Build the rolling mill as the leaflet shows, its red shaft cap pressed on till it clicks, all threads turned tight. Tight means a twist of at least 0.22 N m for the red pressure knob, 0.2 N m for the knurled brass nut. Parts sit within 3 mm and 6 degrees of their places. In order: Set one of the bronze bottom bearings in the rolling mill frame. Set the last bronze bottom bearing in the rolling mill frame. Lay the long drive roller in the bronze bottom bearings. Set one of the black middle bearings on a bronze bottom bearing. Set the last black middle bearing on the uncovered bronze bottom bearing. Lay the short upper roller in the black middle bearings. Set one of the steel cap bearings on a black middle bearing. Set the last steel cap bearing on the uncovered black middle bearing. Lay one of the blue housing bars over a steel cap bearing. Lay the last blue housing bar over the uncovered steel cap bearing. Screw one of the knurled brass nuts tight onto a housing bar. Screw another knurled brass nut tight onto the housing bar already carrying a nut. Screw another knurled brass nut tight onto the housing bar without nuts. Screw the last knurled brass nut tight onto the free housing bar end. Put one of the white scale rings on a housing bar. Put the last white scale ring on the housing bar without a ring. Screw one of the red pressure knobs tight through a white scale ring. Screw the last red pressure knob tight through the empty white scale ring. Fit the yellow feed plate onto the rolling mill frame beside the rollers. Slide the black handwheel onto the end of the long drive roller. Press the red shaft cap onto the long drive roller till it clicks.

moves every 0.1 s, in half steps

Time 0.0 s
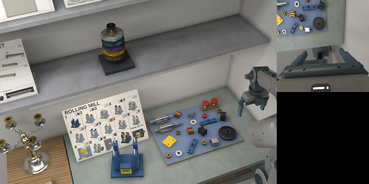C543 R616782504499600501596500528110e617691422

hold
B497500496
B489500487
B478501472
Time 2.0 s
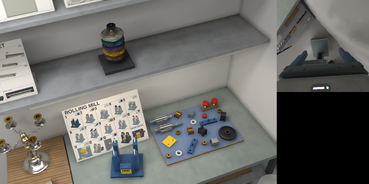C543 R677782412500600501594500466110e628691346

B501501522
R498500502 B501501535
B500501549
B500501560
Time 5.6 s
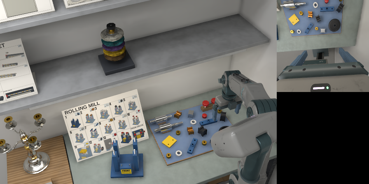C543 R585782500499600501595500532110e589691418

hold
R494510507496500499497 B500500500
R487524516491502496487
R471548533481504494500
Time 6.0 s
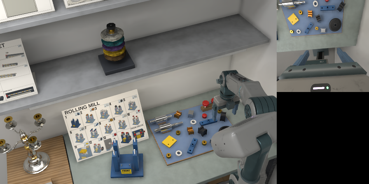C543 R584784501500600498595500532097e588692422

R460568549473506491488
R449586559467508489500
R445592562464508489489
R444596564463508491500
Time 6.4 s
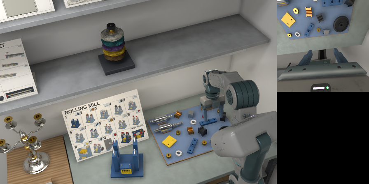C543 R573802513507596473596500527074e581700450

R442594566463508491488
R442594566463510491500
R442594566463510491489
R442594566463508492500
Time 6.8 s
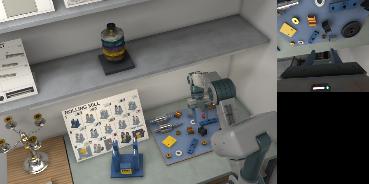C543 R562821527511585448598500520051e571723480

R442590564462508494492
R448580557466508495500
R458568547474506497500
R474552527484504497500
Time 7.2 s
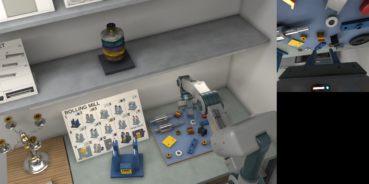C543 R553835537511572431599500516043e565757499

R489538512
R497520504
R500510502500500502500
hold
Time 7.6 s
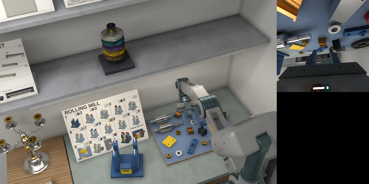C543 R551840538511570429599500515043e564766501

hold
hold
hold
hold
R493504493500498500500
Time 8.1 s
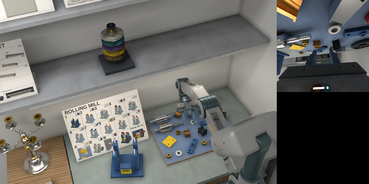C543 R551840538511570429599501515043e564766501

R487510485500494500500
R482522480502494500500
R483530482502494500500
R490532490
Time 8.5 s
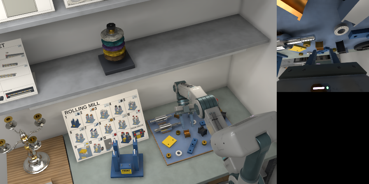C543 R548844535513570430598501519043e562765500

R497528495
R500518500
R500508500
R500504500
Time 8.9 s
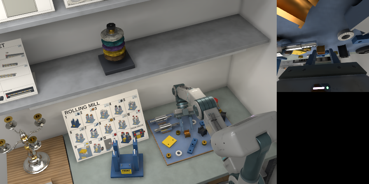C543 R547848535514570430598501520043e561767500

hold
hold
hold
R500486500
R500470500
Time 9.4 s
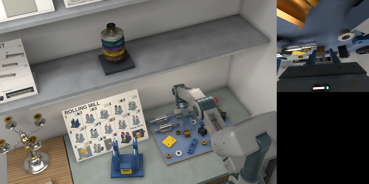C543 R547848535514570430598501520043e561767500

R500450500
R498442498500502500495
R495456495500504500500
R491480492498506500500
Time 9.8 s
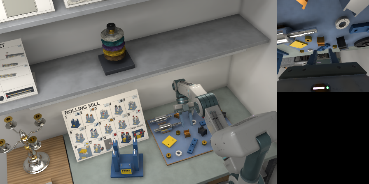C543 R547839534513570430598501519038e562760499

R493504494
R496516497
R498516498500502502500
hold
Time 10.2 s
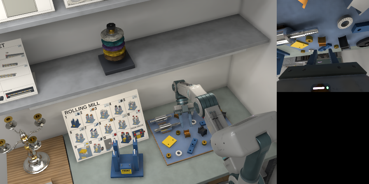C543 R546840533511570429599501517038e561761499

R500502500
R500502500
hold
hold
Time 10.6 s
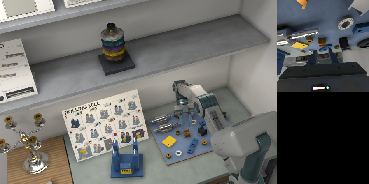C543 R546840533510570429599502516038e562761499

hold
R500508500
R500516500500500498500
R500530500
R500538500
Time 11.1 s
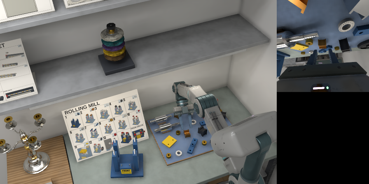C543 R546843533511570429599501516038e561763499

R500534500502500500500
R500522500
R500510500
R500506500
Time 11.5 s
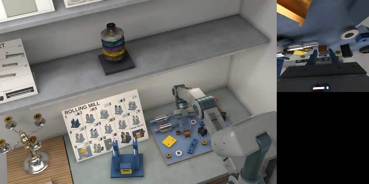C543 R546848533511570429599501516038e561766500

hold
hold
hold
R500500500500500500462
hold
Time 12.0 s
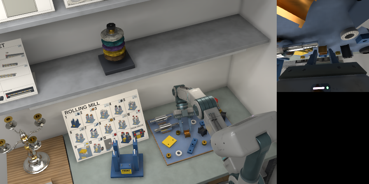C543 R546849533511570430599501516036e561766500

hold
hold
R500490500
R500476500
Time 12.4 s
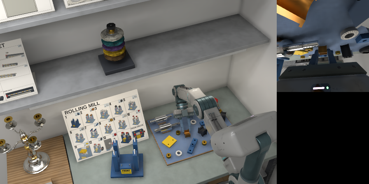C543 R546848533511570430599501516028e561766500

R495450495
R484426487500502500500
R463414470500504500500
R441422449498506500500
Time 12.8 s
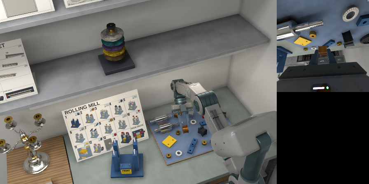C543 R541834529509571430599501514028e560755497

R420436433498506500500
R407448424498508500500
R402452421500508500500
R402454419498508500500
